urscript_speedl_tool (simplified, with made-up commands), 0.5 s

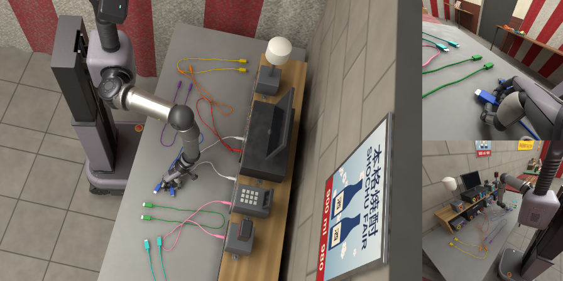R -41 1817 597, 8 88 -48, -99 1 -15, 6, tips 15 26 90, 15 51 91, 5 37 54, -8 34 49. Base. Camera 1816, 6 91 42, 100 -7 0

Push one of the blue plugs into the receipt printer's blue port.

speedl(in_tool([0.044, -0.085, -0.070, 0.36, -0.02, -0.69]), a=5)
rq_move(255)
set_thumb([-0.002, -0.014, 0.007])
set_index([-0.002, 0.012, 0.009])
set_middle([0.000, 0.000, 0.000])
set_ring([0.000, 0.002, -0.003])
set_base([0.000, 0.000, 0.000])
